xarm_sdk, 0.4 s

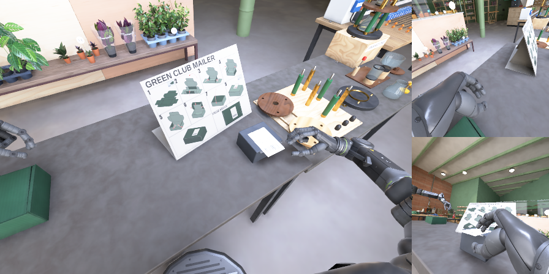R 411 -381 83, 2 90 -43, 54 35 77, 34, tips 15 22 124, 24 71 125, 6 71 126, -10 40 66, -22 39 59. L 459 411 189, -10 -49 -87, -98 21 0, 14, tips 15 -32 124, 24 -61 125, 6 -61 125, -10 -40 66, -22 -39 60. Base. Head -10 48. Camera 89 -14 596, 63 -12 -77, -17 -98 1
right.set_servo_cartesian([410.6, -380.8, 83.3, 119.1, -28.6, 164.1])
right.set_gripper_position(298)
right.move_thumb(15.0, 22.5, 124.3)
right.move_index(23.7, 71.4, 125.4)
right.move_middle(5.9, 70.9, 125.5)
right.move_ring(-9.9, 40.2, 66.5)
right.move_little(-21.6, 38.9, 59.4)
left.set_servo_cartesian([458.7, 410.5, 188.5, -179.7, -30.1, -102.0])
left.set_gripper_position(122)
left.move_thumb(15.0, -32.2, 124.2)
left.move_index(23.5, -61.1, 125.1)
left.move_middle(6.2, -61.0, 125.2)
left.move_ring(-9.8, -40.2, 66.0)
left.move_little(-21.5, -39.0, 59.7)
base.move(0.0, 0.0, 0.0)
head.move(-10.0, 48.0)

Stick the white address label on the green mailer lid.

right.set_servo_cartesian([416.6, -345.9, 80.0, 119.1, -28.6, 164.1])
right.move_thumb(15.0, 21.8, 124.4)
right.move_index(23.7, 71.0, 125.5)
right.move_middle(5.9, 70.3, 125.1)
right.move_ring(-10.0, 40.2, 66.7)
right.move_little(-21.6, 38.8, 59.6)
left.set_servo_cartesian([459.0, 410.3, 188.6, -179.7, -30.2, -102.0])
left.set_gripper_position(125)
left.move_thumb(15.2, -32.3, 124.5)
left.move_index(23.7, -60.9, 125.3)
left.move_middle(6.2, -60.4, 124.8)
left.move_ring(-9.8, -40.2, 66.3)
left.move_little(-21.2, -39.1, 60.1)
base.move(0.0, 0.2, 0.0)
